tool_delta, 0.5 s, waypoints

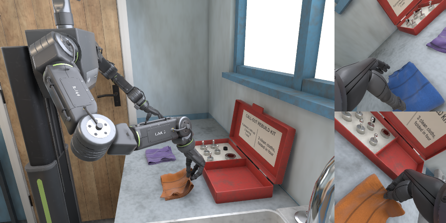R 64 459 715, -30 95 -3, 95 30 9, 0, tips 13 32 106, 17 45 106, 3 44 107, -10 39 102, -23 40 92. L -93 432 1199, 0 100 0, -99 0 -10, 81, tips 12 10 103, 18 -89 104, 3 -89 105, -11 -90 102, -23 -87 86. Base. Camera 514, -1 28 96, 100 5 0

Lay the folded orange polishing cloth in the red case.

R500523473505500500500t504533484i500482492m501489494r500500500l500500500 L500500500t500500500i500500500m500500500r500500500l500499500 B500500500
